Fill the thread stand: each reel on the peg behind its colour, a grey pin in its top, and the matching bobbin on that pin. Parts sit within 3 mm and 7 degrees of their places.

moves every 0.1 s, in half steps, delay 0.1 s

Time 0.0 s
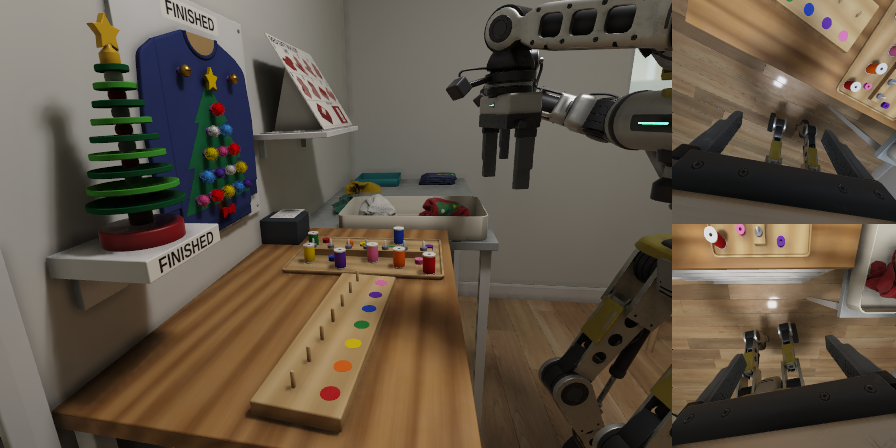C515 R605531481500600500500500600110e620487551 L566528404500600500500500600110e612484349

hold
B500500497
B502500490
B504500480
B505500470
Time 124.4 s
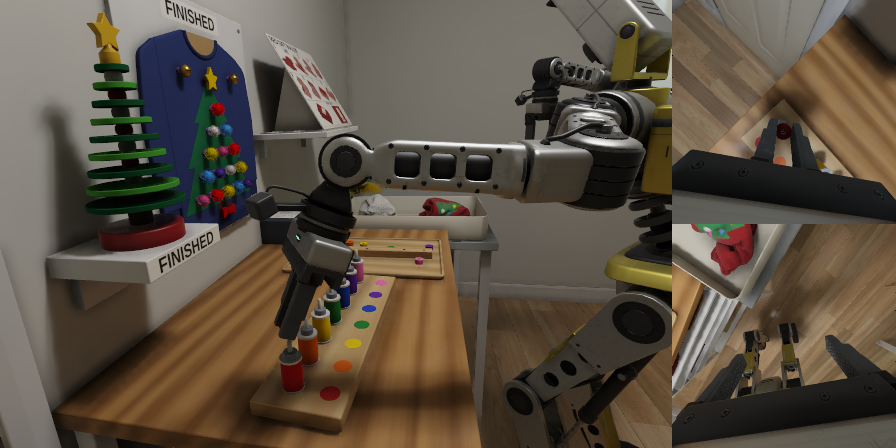C515 R648531538500600500581500558110e714487565 L482563357460591486468500595019e576519366

L500504500
L500508500
L500516500
L500520500
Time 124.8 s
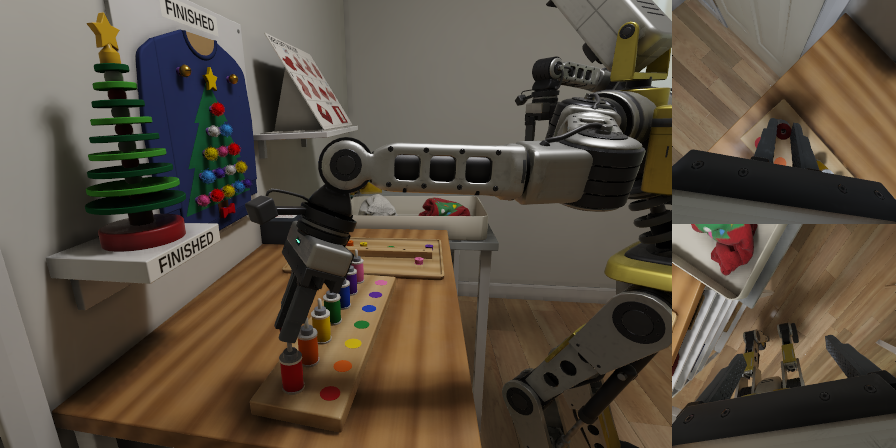C515 R648531538500600500581500558110e714487565 L482564357460591486468500595019e576519366

L500522500
L500520500
hold
L500502500
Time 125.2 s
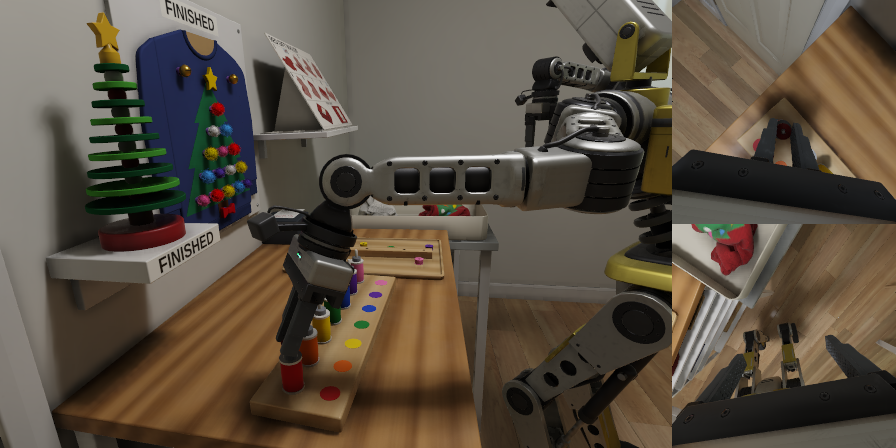C515 R648531538500600500581500558110e714487565 L482568357460591486467500595020e576520366

hold
hold
L500502500500500500512
hold
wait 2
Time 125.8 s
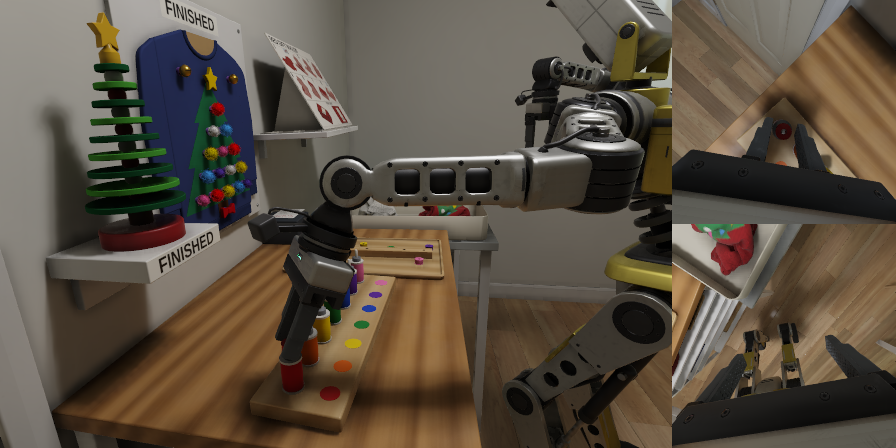C515 R648531538500600500581500558110e714487565 L482569357460591486467500595031e576520366

L500488500
L500472500
L503454514500500498500e496494501
L505440536502500498500
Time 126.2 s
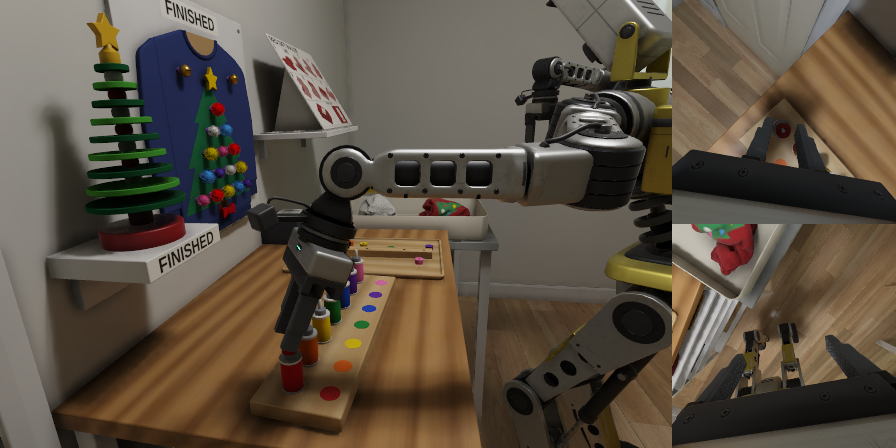C515 R648531537500600500581500558110e714487565 L482565357460591486467500595031e576519365

L508450564502500498500
L516480591501500496500
L517504605501500494500e489500506
L517514607503500493500e484500509
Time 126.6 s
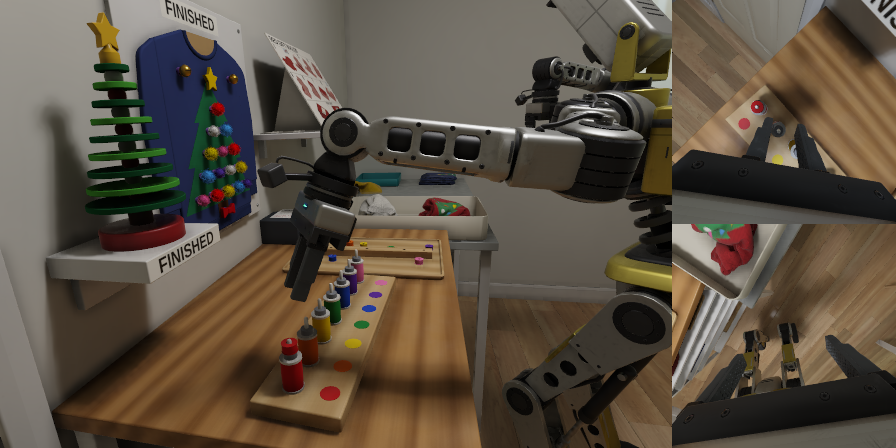C515 R648531538500600500581500558110e714487565 L484557373463592487467500595031e575516365

L517516605503500493500e480498512
L519516604503500493500e471498518
L517516607502500491500
L517518607502500491500
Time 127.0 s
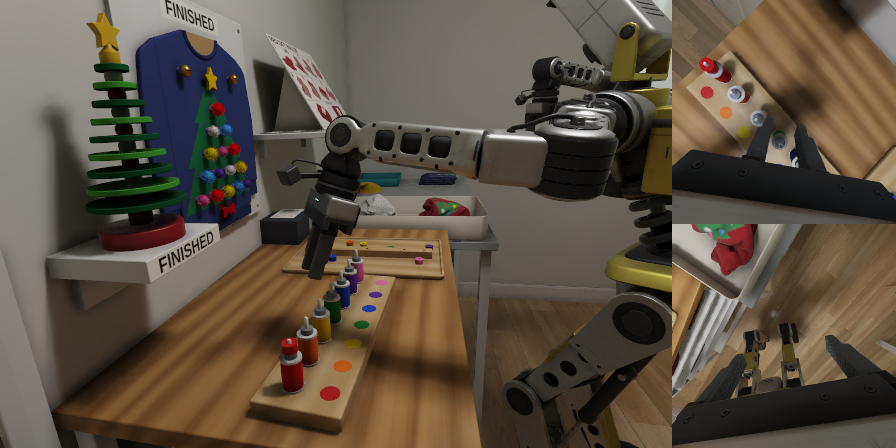C515 R648531538500600500581500558110e714487565 L488560397467594488467500594031e570516368

L519518604504500491500
L519516604504500491500
L517516607502502491500
L517518607504502491500
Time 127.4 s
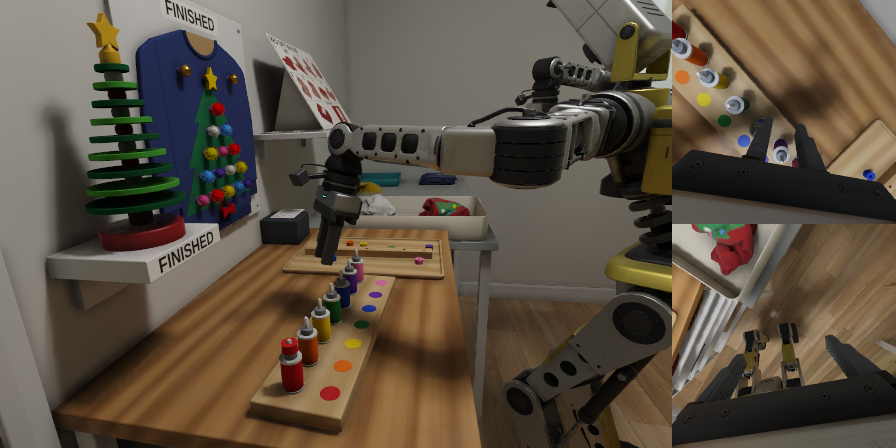C515 R648531537500600500581500558110e714487565 L492564420474596490467501594031e560514375

L517516605505500493500
L519516604503500493500
L519516606502500491500
L517516607502500491500
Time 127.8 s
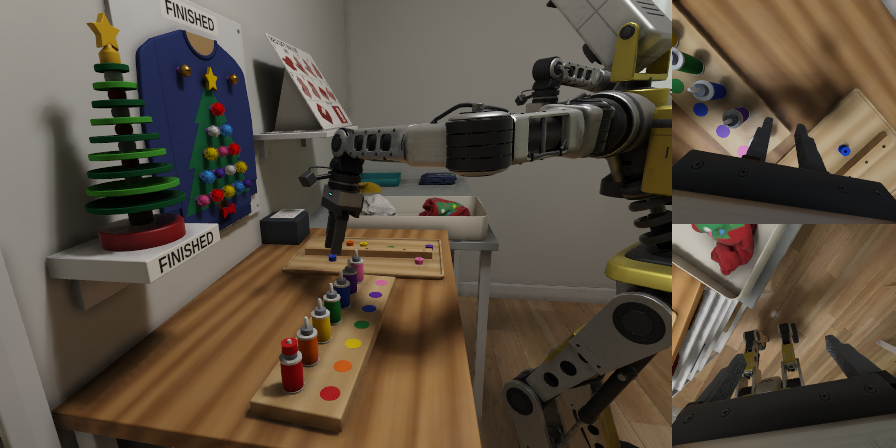C515 R648531537500600500581500558110e714487565 L496568444479598492468501595031e550511387

L517516605503500493500
Re500500500 L517516605503500495500e466490578
L517516607503500495500
L517514607503500495500
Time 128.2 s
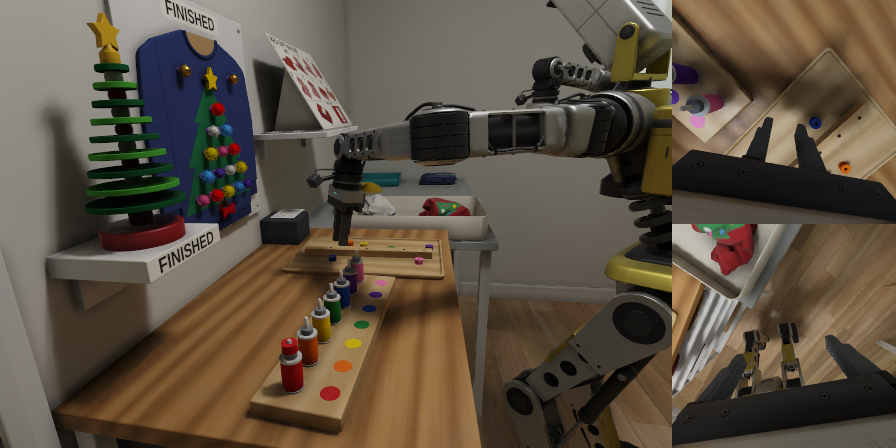C515 R648531537500600500581500558110e714487565 L499571468484599494467501595031e540510405

L519518604503500495500
L519518604501500496500
L516518603502500498500
L515518599
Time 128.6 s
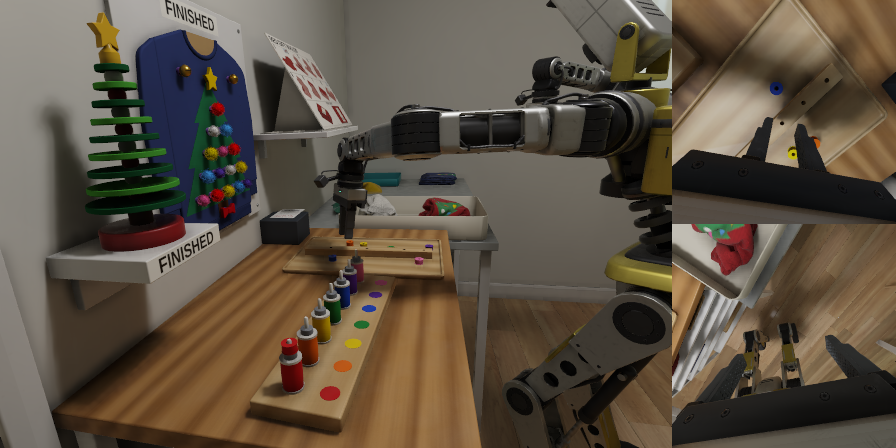C515 R648531537500600500581500558110e714487565 L503575492488599495467501594031e536510425

L513522577502502500500
L508522549
L503518526
L502508510
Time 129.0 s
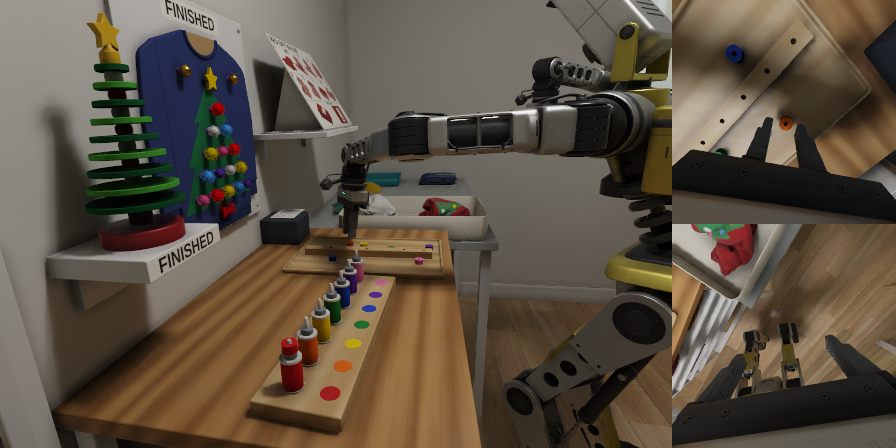C515 R648531538500600500581500558110e714487565 L505580506489599496468500595031e536512442

hold
hold
hold
L500512498
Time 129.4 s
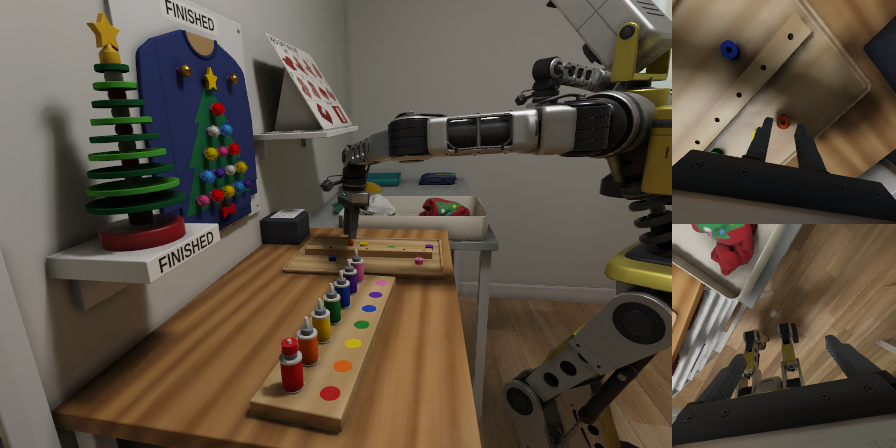C515 R648531538500600500581500558110e714487565 L505581507488599496468500595031e536512443

L500522498
L498528498
L498526500
L500516500
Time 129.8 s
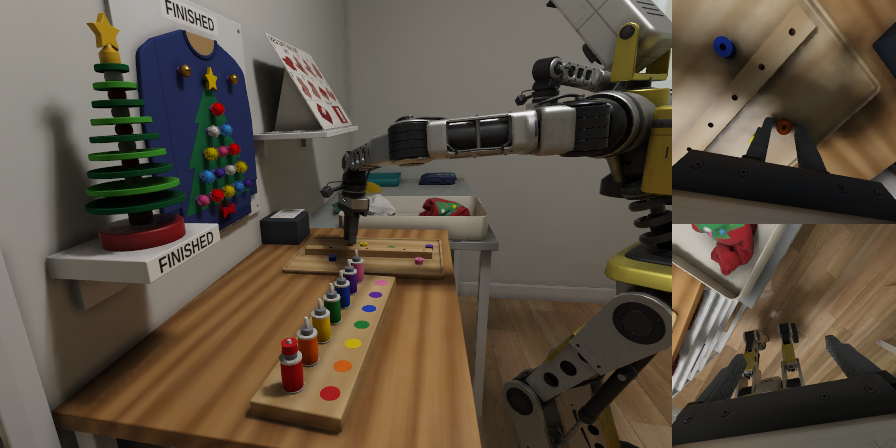C515 R648531538500600500581500558110e714487565 L505585507489599496468500595031e536514443

hold
hold
L500498500500500500481
hold
L500500500
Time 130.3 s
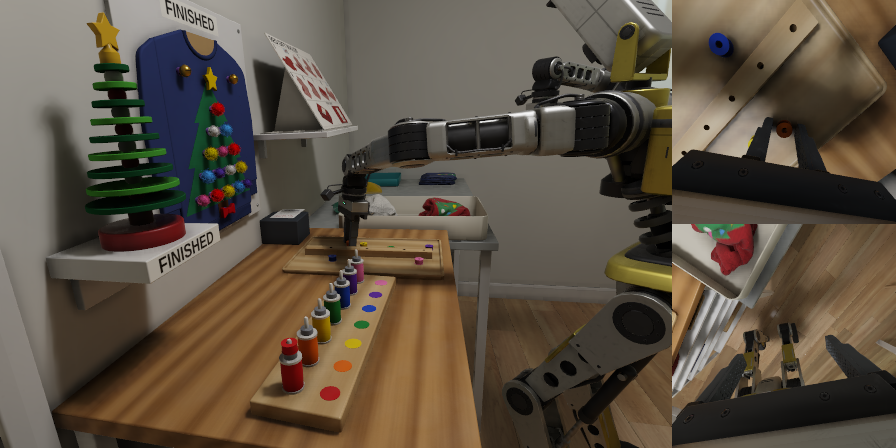C515 R648531538500600500581500558110e714487565 L505587507488599496468500595030e537515443

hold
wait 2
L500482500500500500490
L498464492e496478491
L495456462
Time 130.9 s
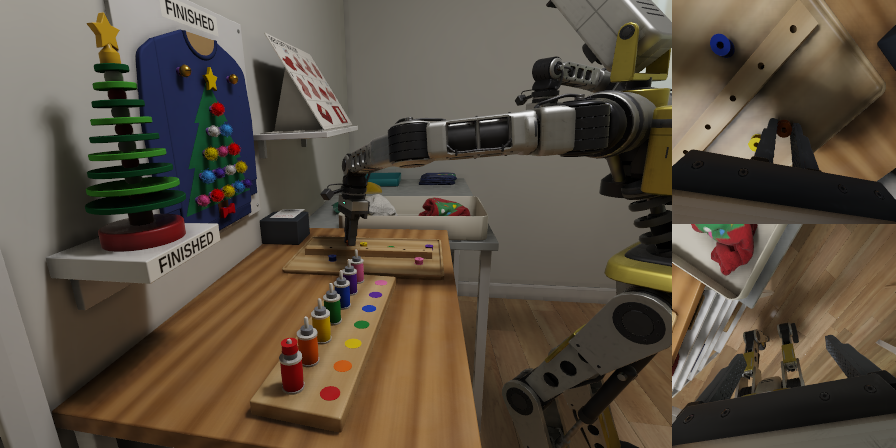C515 R648531538500600500581500558110e714487565 L505585507488599496468500595019e536514443

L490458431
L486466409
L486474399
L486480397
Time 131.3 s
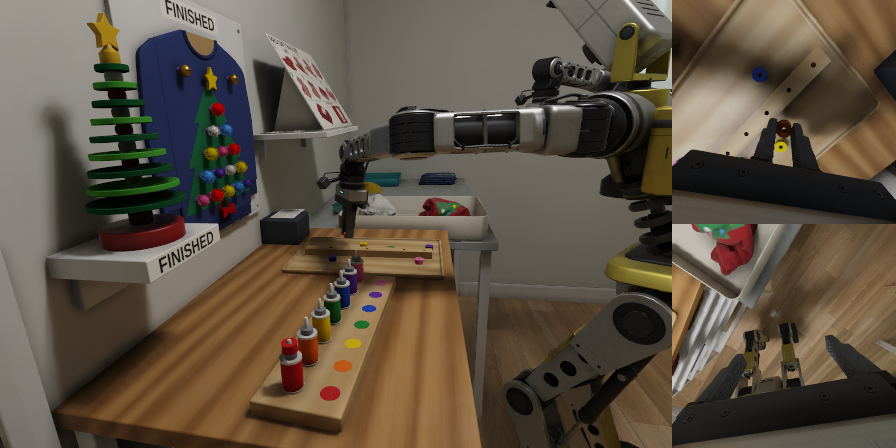C515 R648531537500600500581500558110e714487565 L503576493488599496468500595020e535510429

L486482397
L485484395
L483482395
L484482397
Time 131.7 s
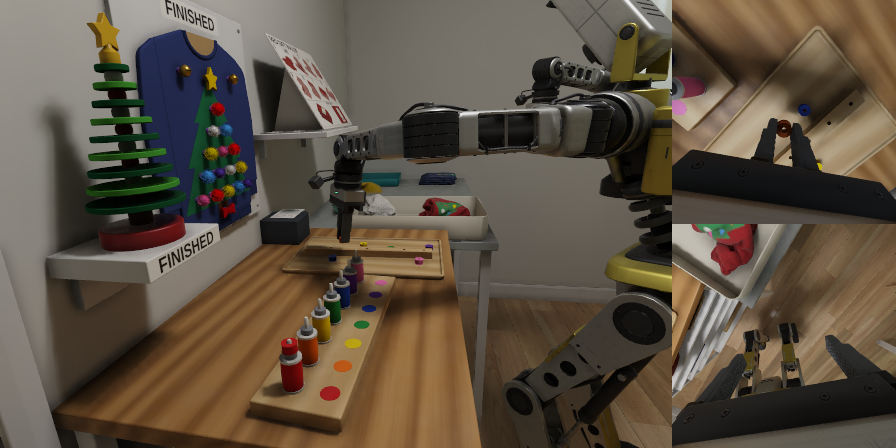C515 R648531538500600500581500558110e714487565 L500572470488599496468500595020e539510408

L486482397
L486482397
L484482397
L484482397
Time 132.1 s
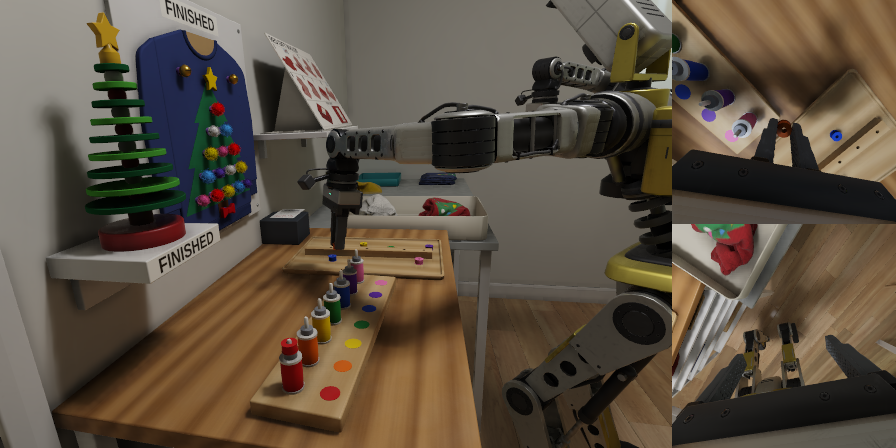C515 R648531538500600500581500558110e714487565 L497568447488599496468500595019e547511391

L486482397
L486482397e539514458
L486482397e535514462
L484484397e533514469
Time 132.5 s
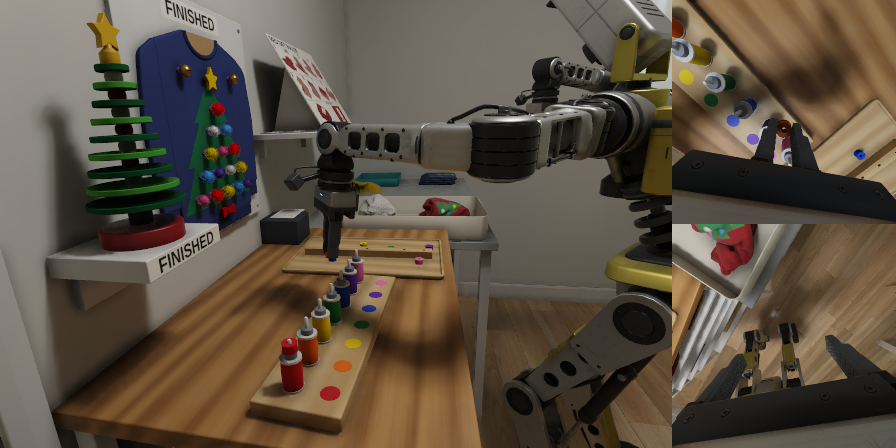C515 R648531538500600500581500558110e714487565 L494564424488599496468500595019e556513380

L483482395
L485482395
L486484397
L486484397
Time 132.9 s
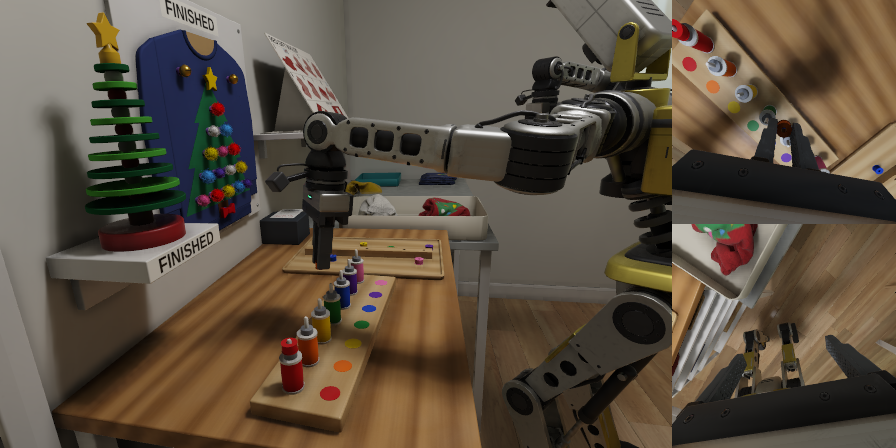C515 R648531538500600500581500558110e714487565 L491560400488599497468500595019e563515374

L484488399
L485502405e504502497
L488518417e500506500
L492530447
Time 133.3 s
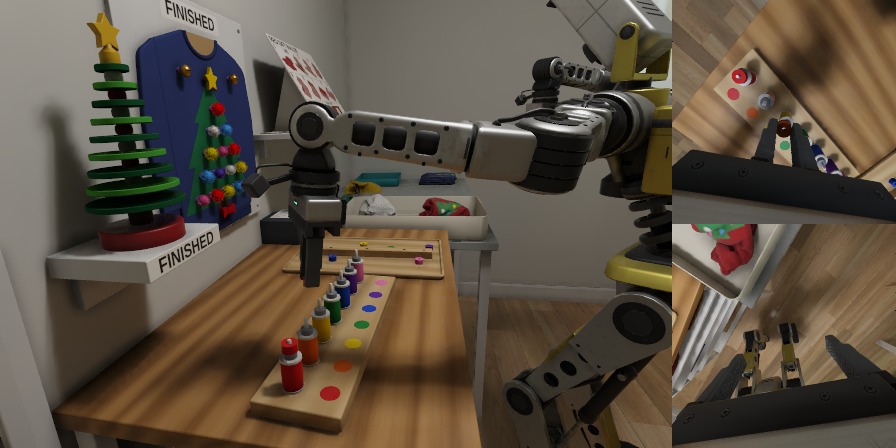C515 R648531538500600500581500558110e714487565 L488558378489599497468500595019e565515372

L496532478
L499520496
L500506500
hold
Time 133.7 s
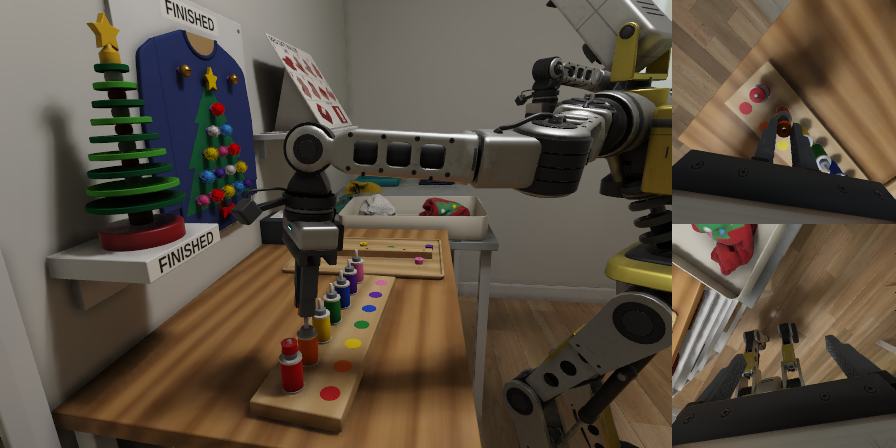C515 R648531538500600500581500558110e714487565 L487564370488599496468500595019e565516372

hold
L500504500
L500508500
L500514500
L500520500
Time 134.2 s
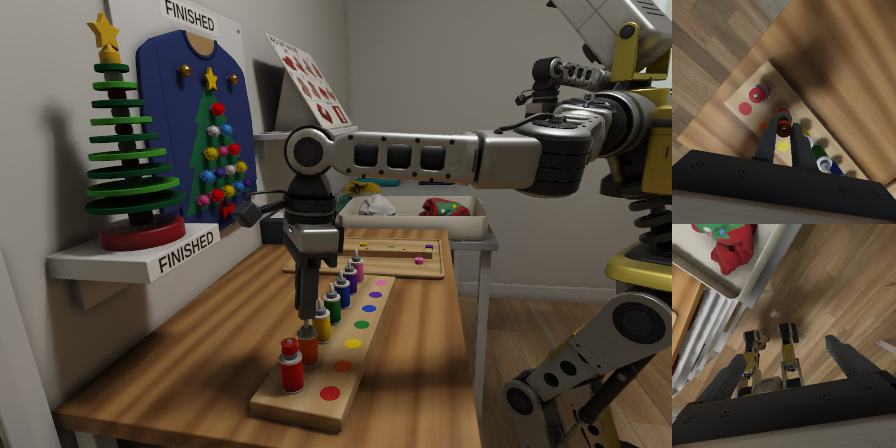C515 R648531538500600500581500558110e714487565 L487564370488599496468500595019e565516372

L500522500
L500518500
L500510500
hold
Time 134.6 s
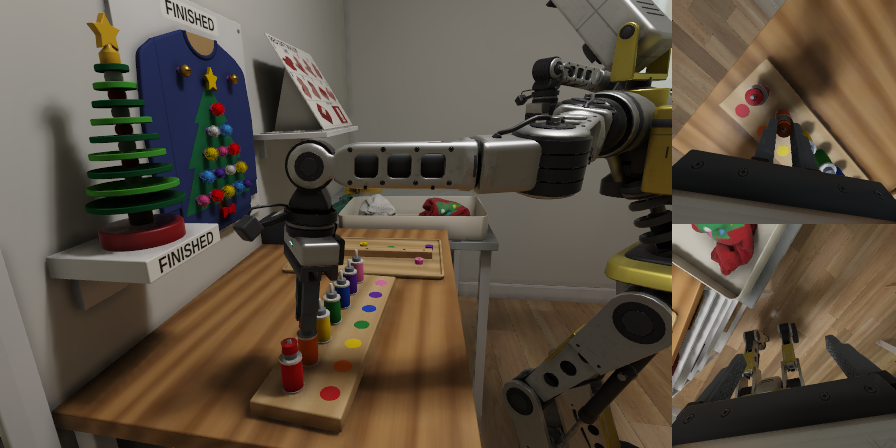C515 R648531538500600500581500558110e714487565 L487569370488599496468500595019e565516372

hold
L500502500500500500513
hold
hold
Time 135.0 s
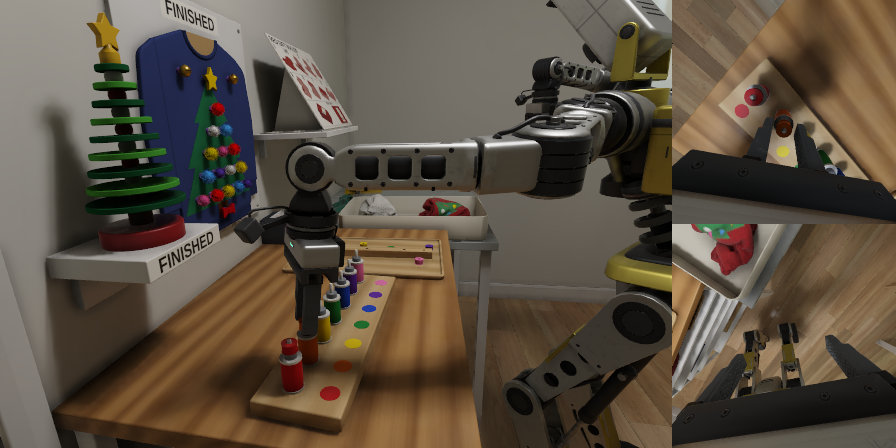C515 R648531538500600500581500558110e714487565 L487569370488599496468500595032e565516372

hold
L500488500
L500470500
L503454514e498496500
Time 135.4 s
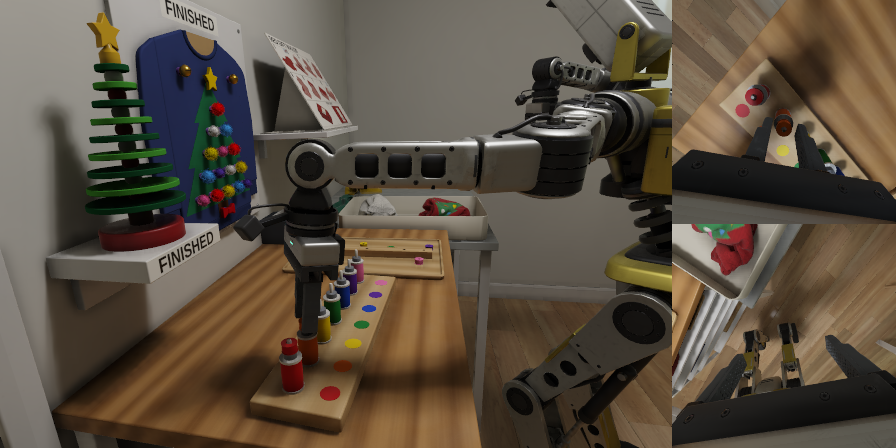C515 R648531538500600500581500558110e714487565 L487567370488599496468500595032e566516372

L507440535e500496500
L514448562e498500500
L519474588
L522498602
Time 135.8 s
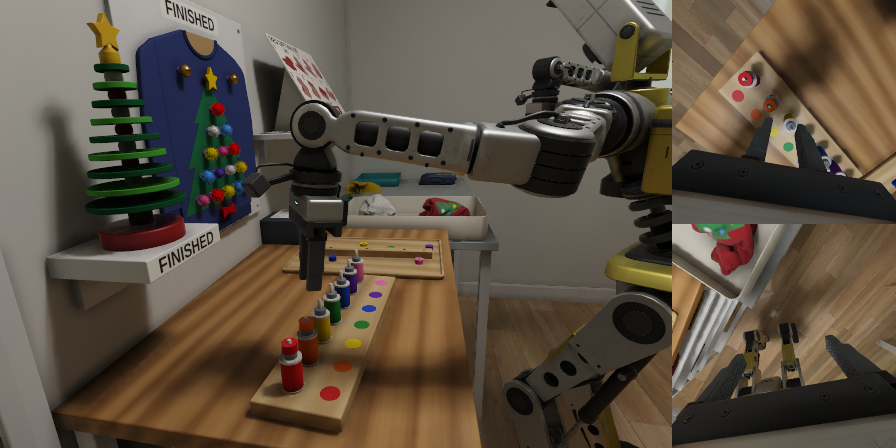C515 R648531538500600500581500558110e714487565 L489556381488599496468500595032e566515371

L525508605500502498500
L523512606502504498500
L523512606502506500500e481504516
L523512606502506500500
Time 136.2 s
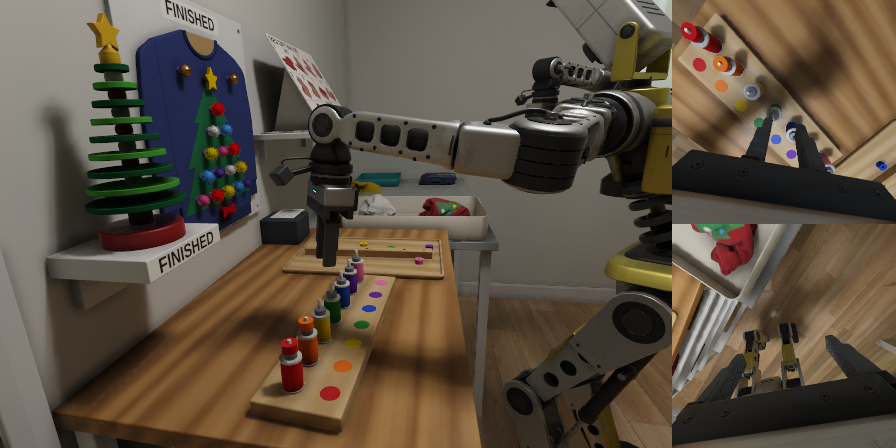C515 R648531538500600500581500558110e714487565 L494558404489599496470501595032e564515373

L523510606500506500500
L523512606500506500500
L523512606502508500500
L525512605502508500500
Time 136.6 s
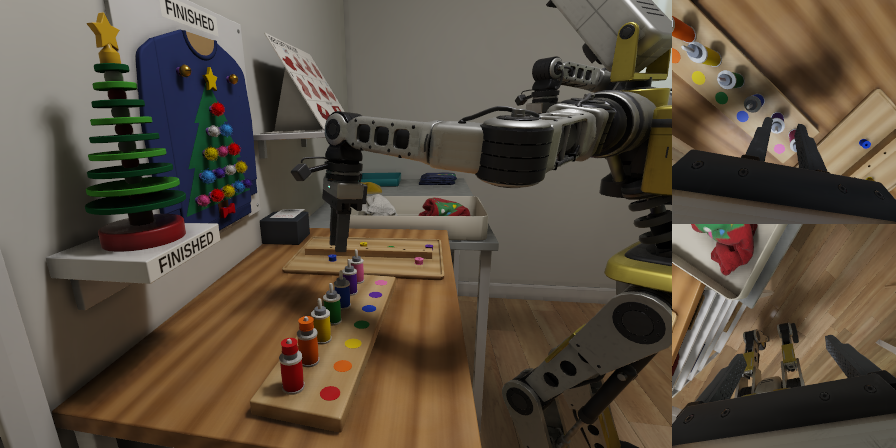C515 R648531538500600500581500558110e714487565 L499561428488599496474501597032e558514378

L523510606500508500500
L522510604500508500500
L523512606502506500500
L523512606502506500500
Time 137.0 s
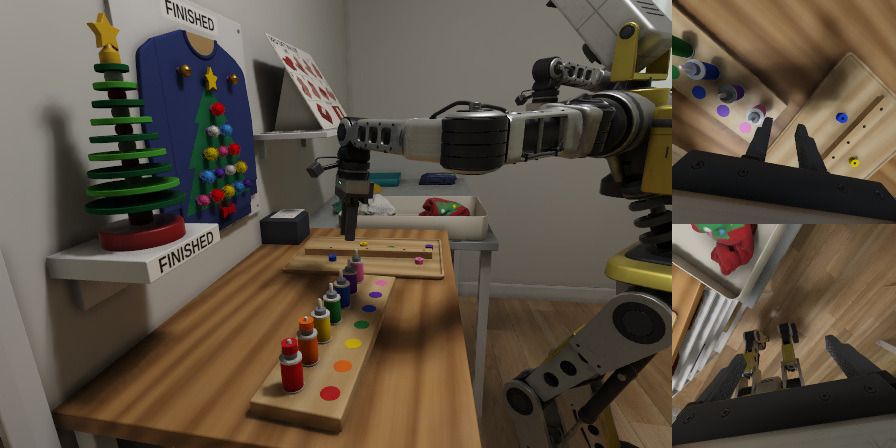C515 R648531538500600500581500558110e714487565 L504563451488599497480500598032e548511389

L522510604500506500500
L522510604500506500500
L523510606500506500500e472490585
L523514606500506500500e477488590
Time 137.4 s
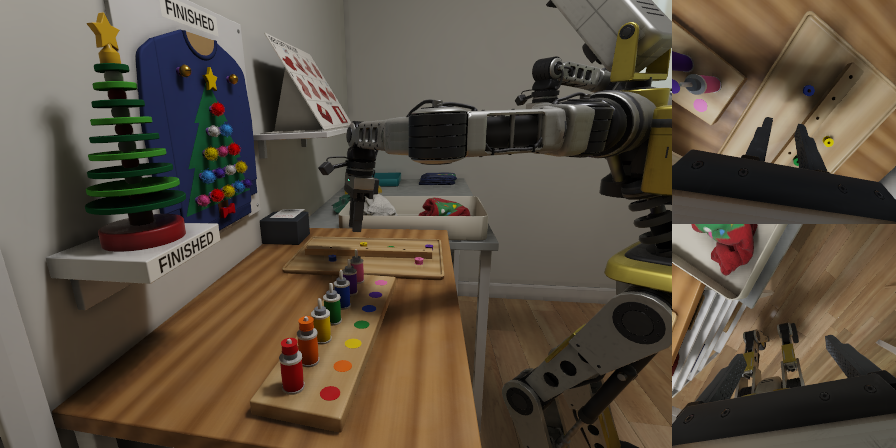C515 R648531538500600500581500558110e714487565 L509566475488599498484501599032e540509406

L522518604502504500500
L521530594502504500500
L517548578
L512556551
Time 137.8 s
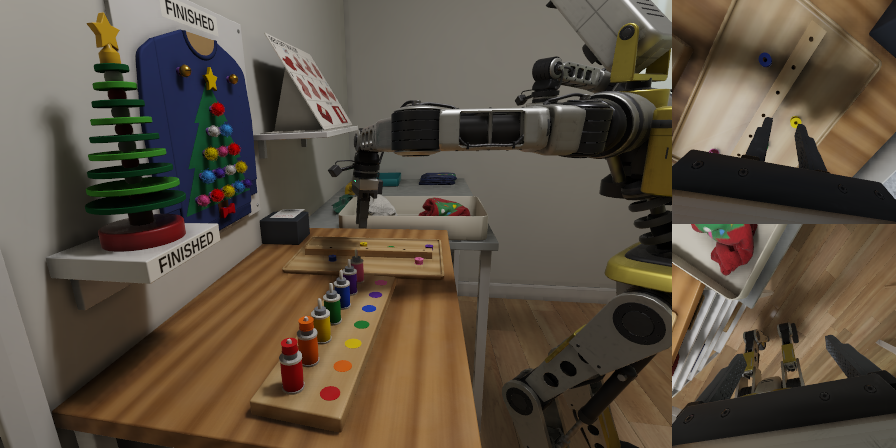C515 R648531538500600500581500558110e714487565 L513571497488599498488501599032e536508426

L505548524
L501530506
L500512500
hold
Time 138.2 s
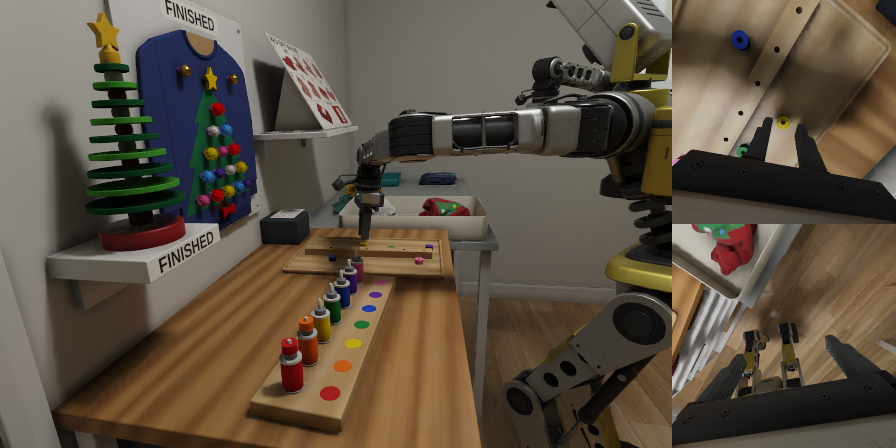C515 R648531537500600500581500558110e714487565 L515580502488599498488500599032e535511433

hold
L500512500
L500524500
L500530500
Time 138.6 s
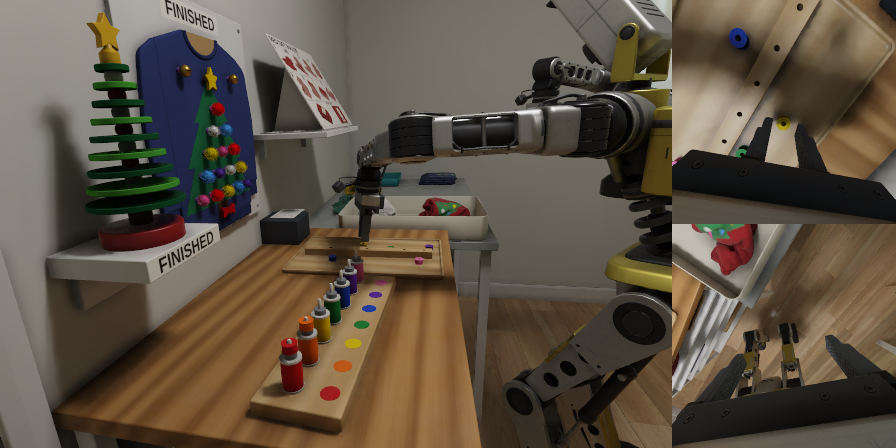C515 R648531538500600500581500558110e714487565 L515582502488599498488500599032e535512433

L500526500
L500516500
hold
hold
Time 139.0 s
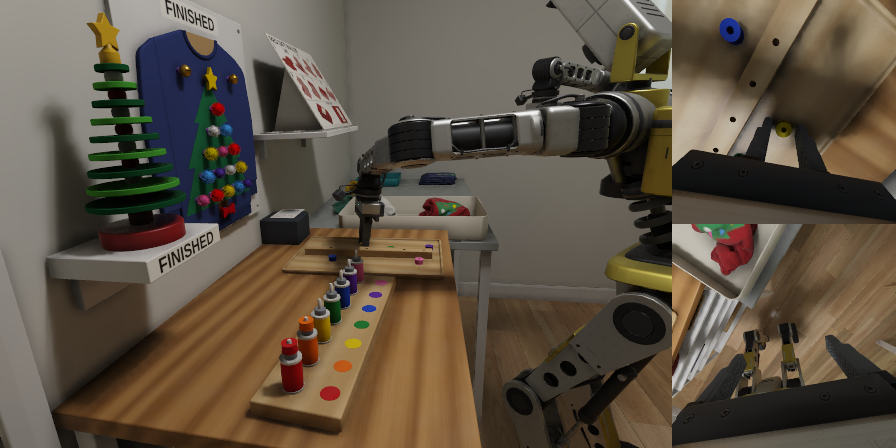C515 R648531538500600500581500558110e714487565 L514587502488599499488500599032e536514434

L500500500500500500481
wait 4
L500500500500500500490
hold
hold
L500482500
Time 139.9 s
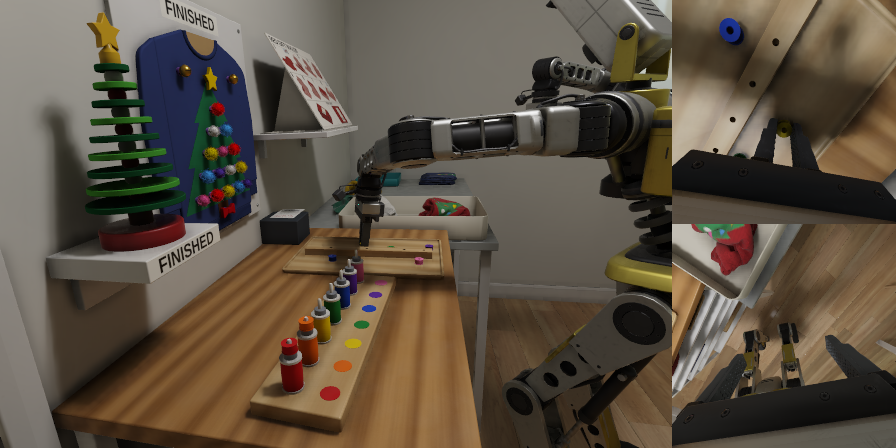C515 R648531538500600500581500558110e714487565 L514587502488599499488500599020e536514434

L500460498
L499434494
L497418482
L491424455
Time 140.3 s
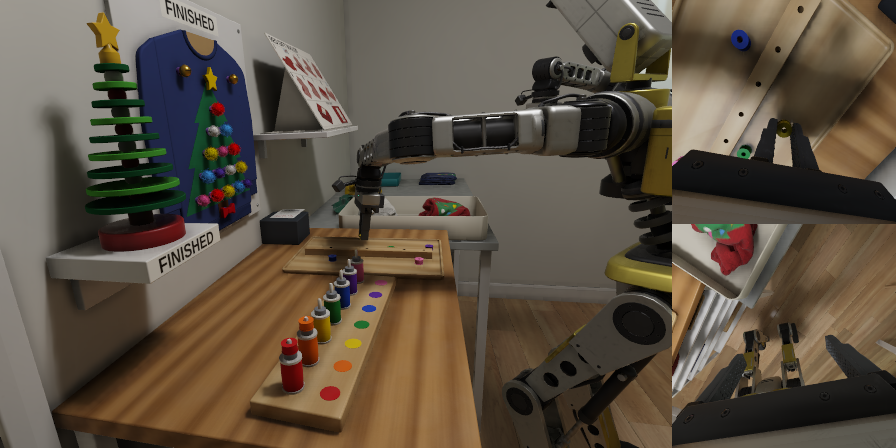C515 R648531538500600500581500558110e714487565 L514578501488599499488500599020e535511432

L485442425
L479466406
L478484400
L478494398
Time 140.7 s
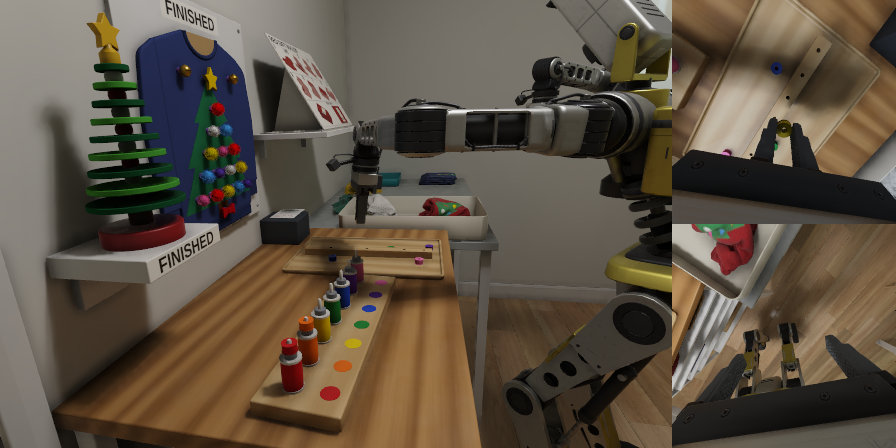C515 R648531537500600500581500558110e714487565 L512565486488599499488500599020e537508417

L478496396
L477496394
L478496396
L478496396
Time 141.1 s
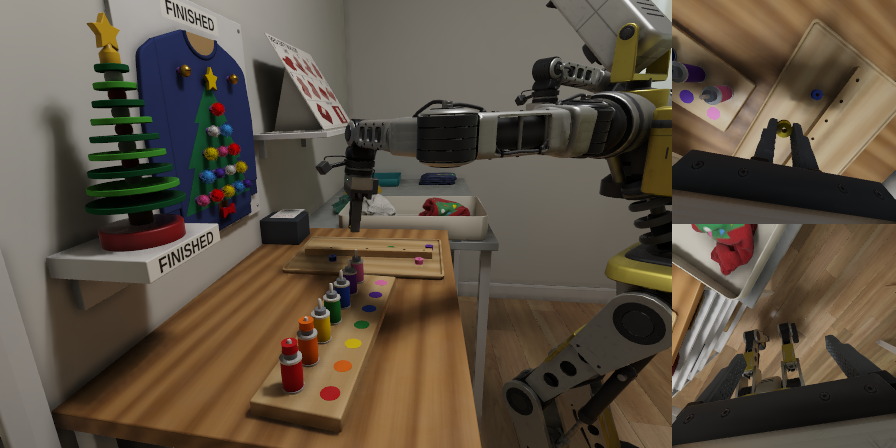C515 R648531538500600500581500558110e714487565 L507564466488599499488500599020e543510398

L478496396
L479496396
L478496396e543516449
L478496396e541516457
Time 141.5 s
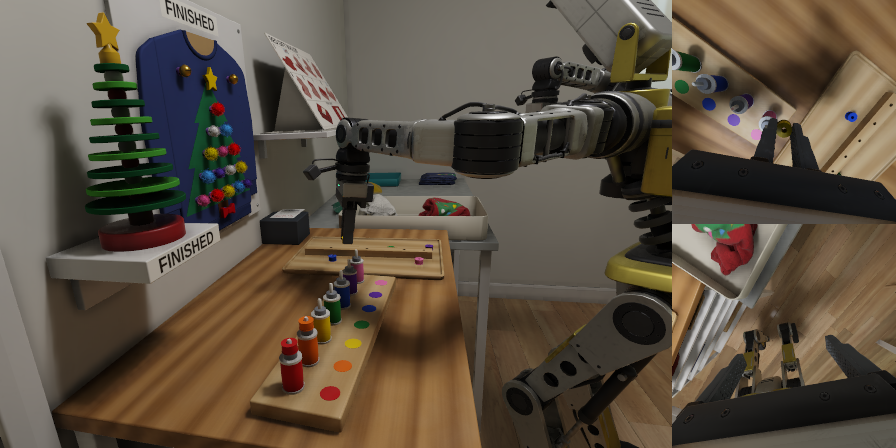C515 R648531538500600500581500558110e714487565 L502563440488599499488500599020e553512383

L479498396e539516462
L478498396
L478496396
L478494396
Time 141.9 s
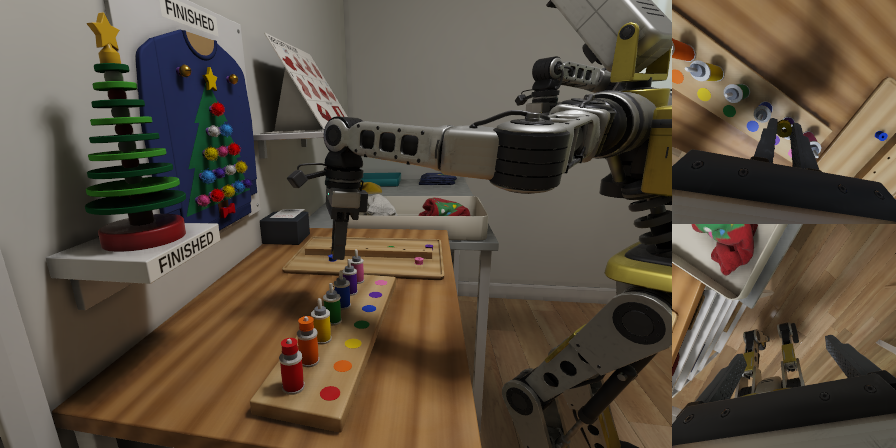C515 R648531537500600500581500558110e714487565 L497562417488599499488500599020e562515374

L478496398
L479500402e516506489
L481504412e509508494
L487510435
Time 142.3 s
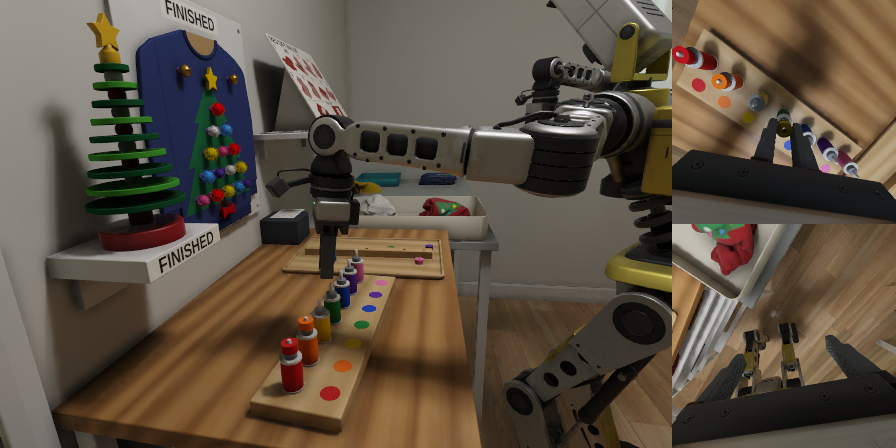C515 R648531538500600500581500558110e714487565 L493561394488599499488500599020e567516371

L493514463
L497510484
hold
L500500500
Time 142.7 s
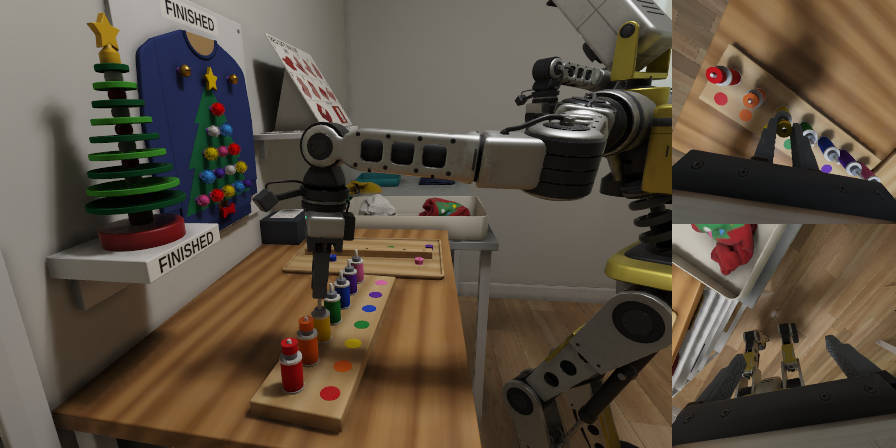C515 R648531538500600500581500558110e714487565 L491564384488599499488500599020e568516370

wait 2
L500504500
L500508500
L500516500
L500520500
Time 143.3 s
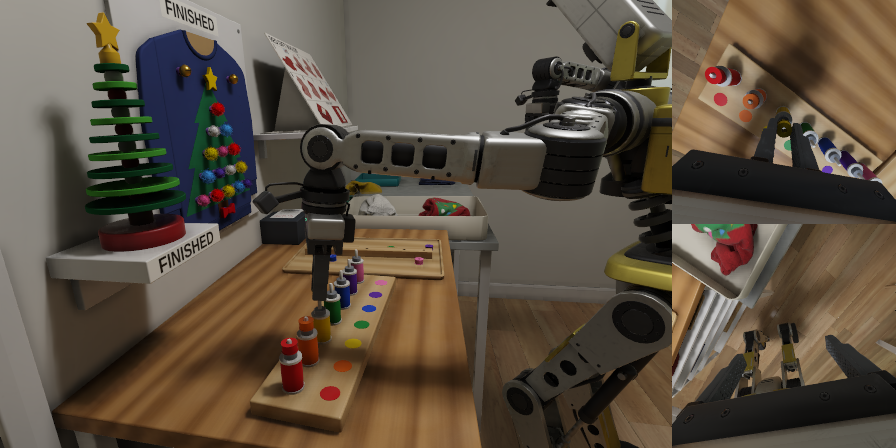C515 R648531538500600500581500558110e714487565 L491565384488599498488500599020e568516370

L500522500
L500518500
L500510500
hold
